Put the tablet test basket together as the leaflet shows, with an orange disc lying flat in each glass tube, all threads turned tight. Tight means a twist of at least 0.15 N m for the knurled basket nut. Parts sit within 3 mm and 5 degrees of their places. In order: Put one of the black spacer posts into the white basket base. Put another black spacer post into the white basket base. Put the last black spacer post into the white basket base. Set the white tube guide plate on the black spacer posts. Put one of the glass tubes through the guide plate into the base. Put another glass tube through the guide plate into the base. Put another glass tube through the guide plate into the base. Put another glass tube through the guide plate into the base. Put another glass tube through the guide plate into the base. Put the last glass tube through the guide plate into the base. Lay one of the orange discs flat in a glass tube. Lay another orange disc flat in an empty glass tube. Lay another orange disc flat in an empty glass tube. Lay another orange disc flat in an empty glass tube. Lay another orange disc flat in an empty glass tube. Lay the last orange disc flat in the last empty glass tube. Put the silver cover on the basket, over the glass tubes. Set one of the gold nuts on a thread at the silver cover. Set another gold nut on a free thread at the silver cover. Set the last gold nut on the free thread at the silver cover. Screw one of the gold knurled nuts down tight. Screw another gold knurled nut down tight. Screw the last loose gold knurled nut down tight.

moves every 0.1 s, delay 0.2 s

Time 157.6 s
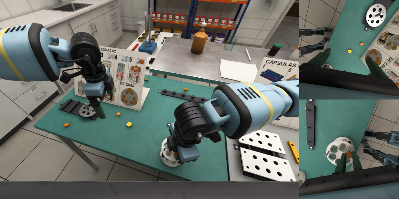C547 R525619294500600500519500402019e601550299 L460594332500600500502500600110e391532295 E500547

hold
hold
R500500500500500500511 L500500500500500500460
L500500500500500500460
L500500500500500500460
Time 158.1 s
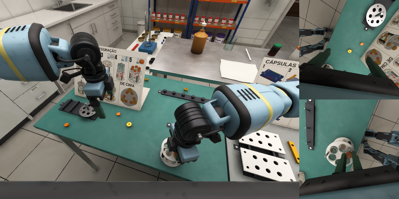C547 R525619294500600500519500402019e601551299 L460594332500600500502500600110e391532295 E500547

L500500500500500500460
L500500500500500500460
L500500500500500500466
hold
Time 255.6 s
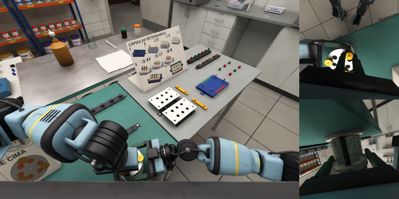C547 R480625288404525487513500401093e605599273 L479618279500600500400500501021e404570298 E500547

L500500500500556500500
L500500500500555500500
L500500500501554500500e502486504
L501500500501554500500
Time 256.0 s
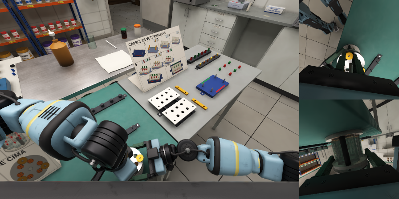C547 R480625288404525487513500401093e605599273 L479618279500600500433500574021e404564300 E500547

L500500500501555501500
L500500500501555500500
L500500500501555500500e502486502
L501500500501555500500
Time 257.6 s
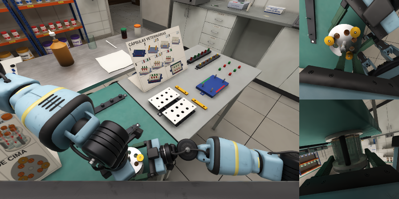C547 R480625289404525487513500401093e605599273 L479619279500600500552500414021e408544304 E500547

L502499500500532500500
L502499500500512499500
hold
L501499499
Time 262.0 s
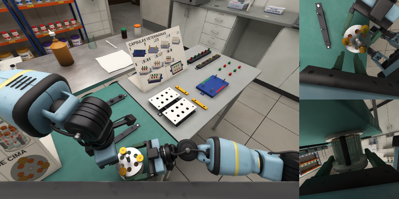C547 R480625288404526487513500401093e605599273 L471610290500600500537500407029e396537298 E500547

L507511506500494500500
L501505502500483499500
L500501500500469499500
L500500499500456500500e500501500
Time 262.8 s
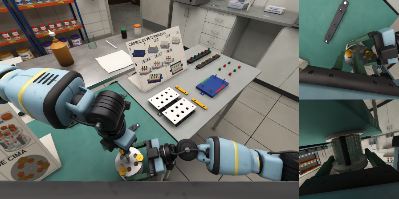C547 R480625289404526487513500401093e605599273 L476613296500600500591500458029e401540301 E500547

L500500500500446499500
L500501500500446500500e500503501
L500500500499446500500
L500499500499445500500
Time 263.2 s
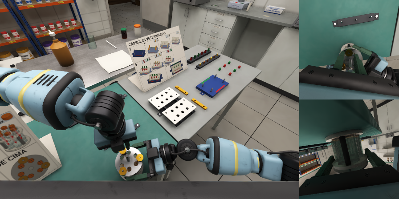C547 R480625289404525487513500401093e605599273 L476613296500600500592500538029e400542301 E500547

L500500500500445500500
L500500501500445500500e499502500
L500500500500446499500
L500500500500446499500
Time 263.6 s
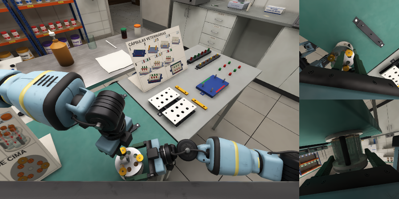C547 R480625288404526487513500401093e605599273 L476613296500600500534500594029e400543301 E500547

L500501500499445500500e499504500
L500500500499445500500
L500500500500446500500
L500500500500446500500e499504500
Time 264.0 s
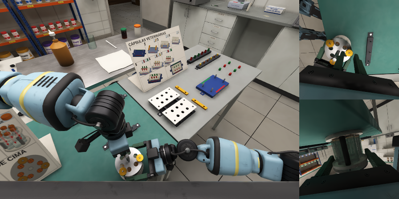C547 R480625288404526487513500401093e605599273 L476613296500600500453500588029e400545301 E500547

L500500500500446499500
L500500500500445499500
L500500500499445500500e500504500
L500500500499445500500
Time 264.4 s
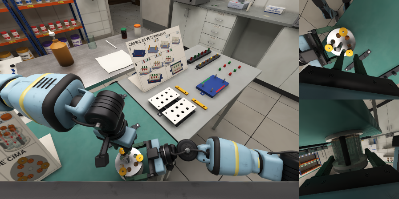C547 R480625288404525487513500401093e605599273 L476613296501600500403500525029e399547301 E500547

L500500500500445500500
L500500500500446500500e499504499
L500500500499458500500
L500500500499480500500
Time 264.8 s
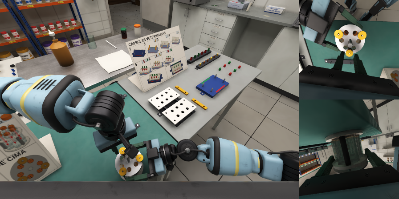C547 R480625288404526487513500401093e605599273 L476613296500600500417500445029e399550300 E500547

L500501500500495500500
hold
hold
hold
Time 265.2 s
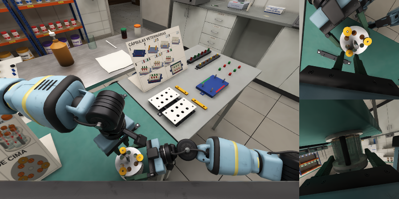C547 R480625289404525487513500401093e605599273 L476613296500600500435500424029e399551300 E500547

L500504500
L500507500
L500509500
L500509500
L500507500
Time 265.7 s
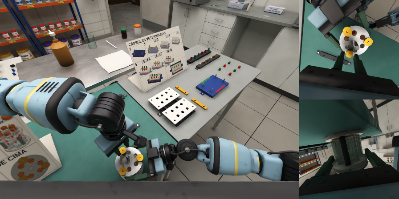C547 R480625289404526487513500401093e605599273 L476615296500600500435500424029e399552300 E500547

L500505500
hold
hold
L500500500
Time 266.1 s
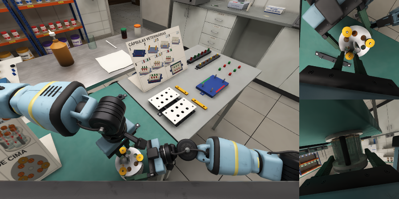C547 R480625289404526487513500401093e605599273 L476618296500600500435500424029e399554300 E500547

hold
L500500500500502500471
L500500500500511500500
L500500500500523500500
L500500500500538500500e500492502
L500500500500549500500
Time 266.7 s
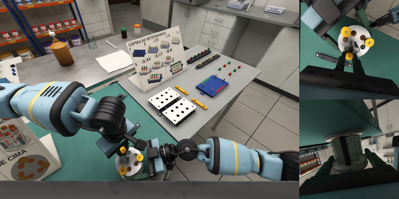C547 R480625289404526487513500401093e605599273 L476618296500600500430500429021e399554300 E500547

L500500500501553500500
L500500500501554500500e501492501
L500500500501554500500
L500500500501553500500
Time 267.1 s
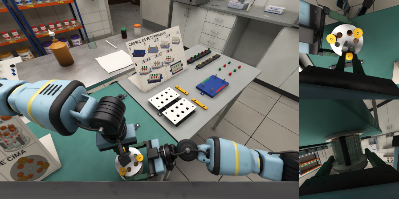C547 R480625288404525487513500401093e605599273 L476618296500600500401500489021e399551300 E500547

L500500500501554500500e502492501
L500500500501555500500
L500500500501554500500
L500500500501553500500
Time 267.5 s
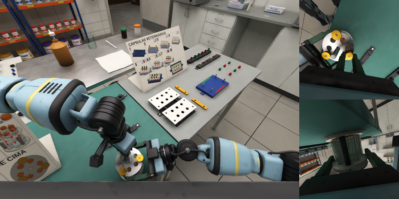C547 R480625288404526487513500401093e605599273 L476618296500600500424500565021e400547301 E500547

L500500500501553500500e503492501
L500500500501554500500
L500500500501555500500
L500500500501554500500
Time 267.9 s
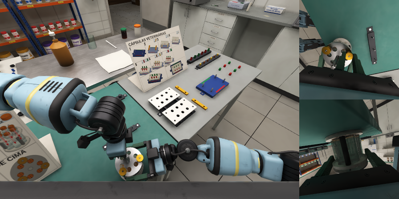C547 R480625288404526487513500401093e605599273 L476618296500600499495501600021e400544301 E500547

L500500500501554500500e503492501
L500500500502554500500
L500500500502555500500
L500500500501554500500
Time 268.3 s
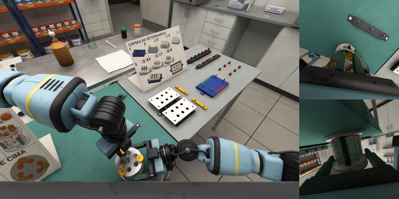C547 R480625288404526487513500401093e605599273 L476618296500600499570501571021e401542301 E500547

L500500500500554500500e502493500
L501500500501554500500
L501499500501554500500
L500499500501554500500
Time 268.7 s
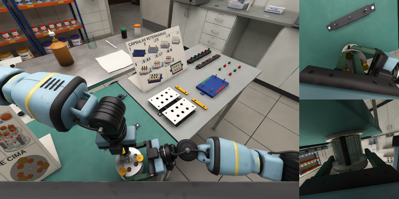C547 R480625288404526487513500401093e605599273 L476618296500600500600500496021e402539302 E500547

L500500500501554500500e502493500
L500499500501554500500
L500499500501554500500
L500499500501550500500
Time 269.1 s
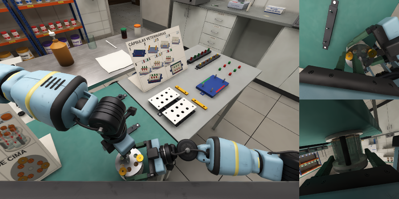C547 R480625289404526487513500401093e605599273 L476618296500600500565500424021e403537302 E500547

L500500500501531500500
L500500500500511500500
hold
hold
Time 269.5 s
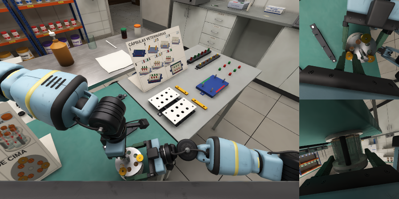C547 R480625289404526487513500401093e605599273 L476618296500600500504500400021e403536302 E500547

L500499500501488500510e501497501
L500499500500474500508
L501499500500461500500
L500500500500450500500
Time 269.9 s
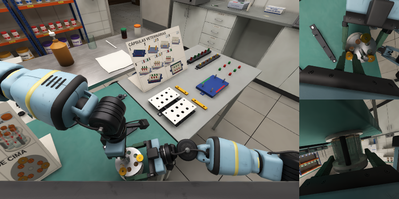C547 R480625288404525487513500401093e605599273 L476618296500600500510500400022e403536302 E500547

L500501500500446500500e498504499
L500501500499445499500
L500500500499445499500e498503499
L499501500499445500500
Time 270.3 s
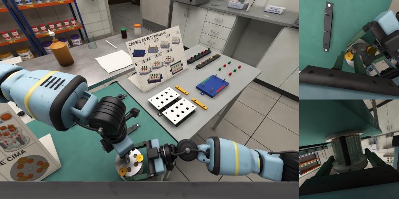C547 R480625288404525487513500401093e605599273 L476618296500600500571500430029e403538302 E500547

L500499500500445500500
L500499500500445500500
L500500500499445500500e499504500
L500500500499445500500
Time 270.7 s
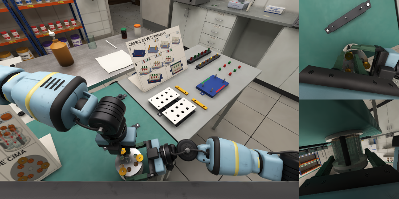C547 R480625288404525487513500401093e605599273 L476618296500600500600500506029e402540302 E500547

L500500500500445500500
L500500500500445499500
L500500500500446499500e498504499
L500500500500446500500
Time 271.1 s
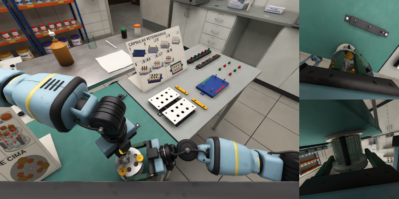C547 R480625288404525487513500401093e605599273 L476617296500600500562500578029e401542302 E500547

L500501500499445500500
L500501500499445500500e498506499
L500500500500445500500
L500500500500445500500
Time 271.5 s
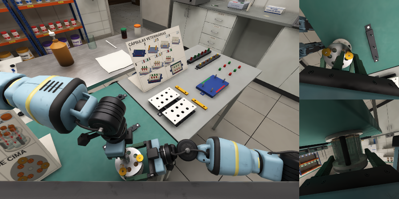C547 R480625288404526487513500401093e605599273 L476618296500600500484500599029e400545301 E500547

L500501500499445499500e498506499
L500499501500445499500
L500499500500445500500
L500500500499446500500
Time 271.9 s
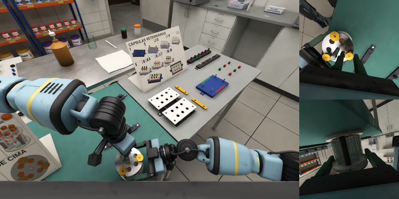C547 R480625289404525487513500401093e605599273 L476618296500600500416500554029e400548301 E500547

L500500500499446500500e499505499
L500501500500449500500
L500500500500468500500
L500500500500489500500
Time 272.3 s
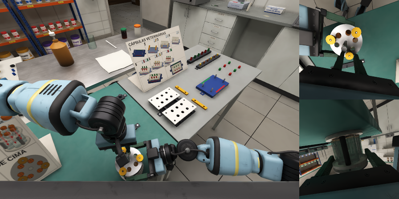C547 R480625289404526487513500401093e605599273 L476618296500600500403500474029e399551300 E500547

hold
hold
L500500500500513500471
L500500500500528500500
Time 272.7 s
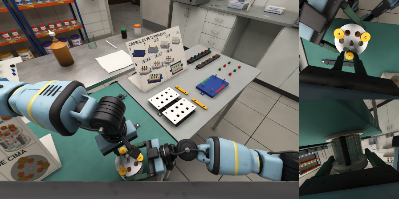C547 R480625289404526487513500401093e605599273 L476618296500600500415500448029e399552300 E500547

L500500500500541500500e501493502
L500500500500549500500
L500500500501554500500
L500500500501555500500e502492501
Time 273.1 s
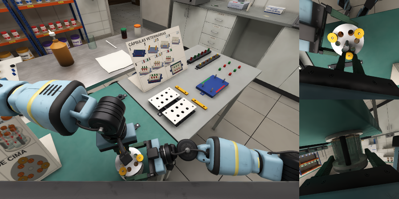C547 R480625289404526487513500401093e605599273 L476618296500600500401500483021e399550300 E500547

L500500500501555501500
L500500500501554500500
L500500500501555500500e501492500
L500500500501555501500
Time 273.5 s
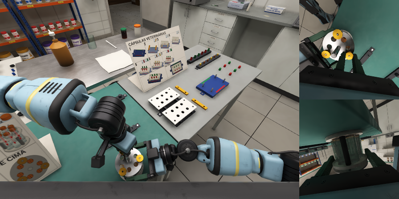C547 R480625288404526487513500401093e605599273 L476617296500600500421500561021e400547301 E500547

L500500500501555501500
L500500500501555500500
L500500500501555500500e502492501
L500500500501555500500
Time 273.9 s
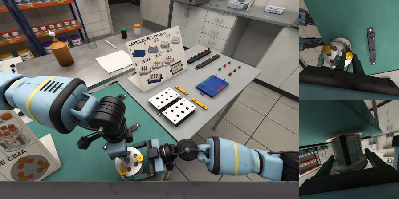C547 R480625289404526487513500401093e605599273 L476618296500600500492500600021e401545301 E500547

L500500500501555500500
L500500500501555500500
L500500500501555500500e503492501
L500500500501555500500
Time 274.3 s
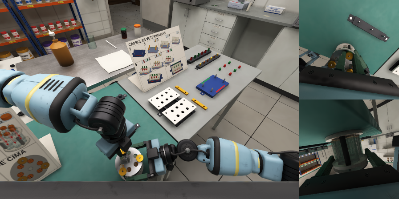C547 R480625288404525487513500401093e605599273 L476618296500600499569500573021e401542301 E500547

L500500500501554500500
L500500500501555500500
L500500500501555500500e503492500
L501500500501554500500
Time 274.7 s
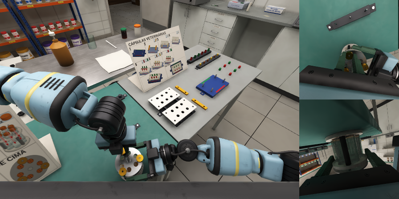C547 R480625288404526487513500401093e605599273 L476618296500600499600500498021e402539302 E500547

L501500500501555500500
L501500500501555500500
L500500500501555500500e502494500
L501500500501552500500
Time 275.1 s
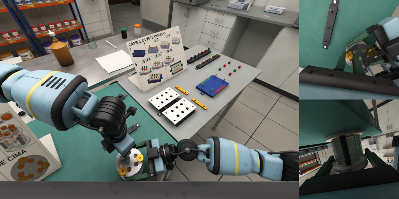C547 R480625289404525488513500401093e605599273 L476618296500600500566500425021e403537302 E500547

L501500500501532500500
L501500500501511499500
hold
hold
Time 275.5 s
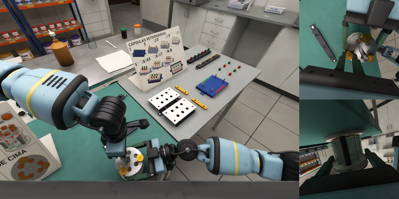C547 R480625289404525488513500401093e605599273 L476618296500600500503500400021e404536302 E500547

L501500500500487500510
L501500500500473500508
L500500500500460500500e499501500
L499500500500450500500
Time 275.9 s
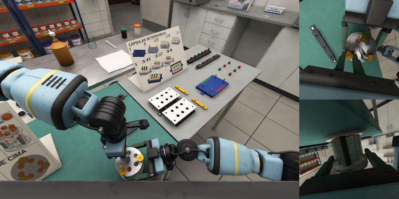C547 R480625289404525487513500401093e605599273 L476618296500600500508500400029e403536302 E500547

L499500500500446500500
L500500500500445499500e497505500
L500500500499445499500
L500500500499445500500
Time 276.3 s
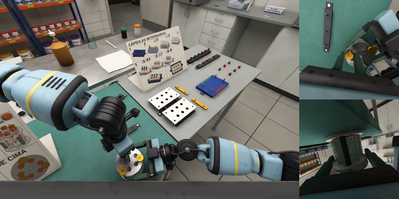C547 R480625289404526487513500401093e605599273 L476618296500600500570500429029e403538302 E500547

L500499500500445500500e499503499
L500500500500445500500
L500500500499445499500
L499501500499445499500e497506500
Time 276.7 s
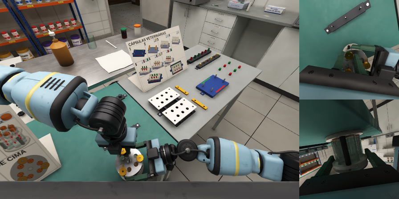C547 R480625289404526487513500401093e605599273 L476618296500600500600500505029e402540302 E500547

L500500500500446500500
L500500500500445500500
L500499500500445500500e498505499
L500500500499445500500
